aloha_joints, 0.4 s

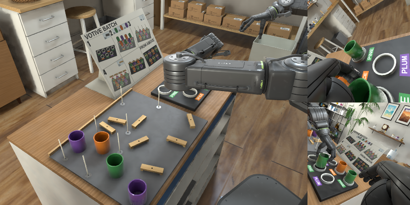R joints 82 72 -84 93 139 -52 -46, 520 -257 187, -3 44 -90, 59 73 34, 81, tips 13 -10 103, 18 89 104, 3 90 105, -11 90 102, -24 88 86. L joints 81 40 -93 111 50 -61 57, 526 67 81, 0 0 -100, -91 41 0, 45, tips 12 -7 105, 20 -64 105, 5 -65 105, -8 -36 47, -18 -35 43. Torso joints 634. Base. Camera -129 807 662, 63 -46 -62, -59 -81 1
[1.411, 0.693, -1.618, 1.931, 0.871, -1.069, 0.992, 0.56, 0.012, -0.007, 0.105, 0.020, -0.064, 0.105, 0.005, -0.065, 0.105, -0.008, -0.036, 0.047, -0.018, -0.035, 0.043, 1.436, 1.249, -1.473, 1.631, 2.418, -0.906, -0.799, 1.00, 0.013, -0.010, 0.103, 0.018, 0.089, 0.104, 0.003, 0.090, 0.105, -0.011, 0.090, 0.102, -0.024, 0.088, 0.086, 0.634, 0.000, 0.000, 0.000]

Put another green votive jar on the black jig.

[1.377, 0.686, -1.628, 1.916, 0.830, -1.048, 1.002, 0.38, 0.013, -0.023, 0.103, 0.019, -0.057, 0.104, 0.005, -0.059, 0.104, -0.008, -0.036, 0.047, -0.018, -0.035, 0.043, 1.435, 1.249, -1.473, 1.631, 2.418, -0.906, -0.799, 1.00, 0.013, -0.010, 0.103, 0.018, 0.089, 0.104, 0.003, 0.090, 0.105, -0.011, 0.090, 0.102, -0.024, 0.088, 0.086, 0.634, 0.000, 0.000, 0.000]
